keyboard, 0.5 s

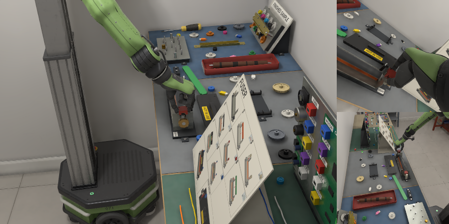R 3 747 1202, 0 100 0, 100 0 5, 12, tips 15 28 124, 15 65 125, 7 45 63, -10 43 55. Base. Camera 843, -3 53 85, 100 6 0

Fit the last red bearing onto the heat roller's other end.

> f8 x12
